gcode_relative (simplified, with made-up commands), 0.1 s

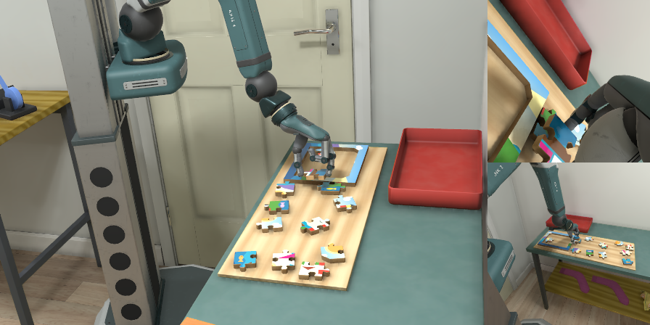R 456 -356 58, -1 -27 -96, 89 -43 11, 36, tips 15 10 124, 15 77 126, 6 44 70. Camera 304 -1659 699, -1 91 -42, 99 -4 -10

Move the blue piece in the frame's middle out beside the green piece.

G91 G1 X-7.4 Y-20.2 Z-4.0 A1.0 B1.3 C-2.0 S21.1
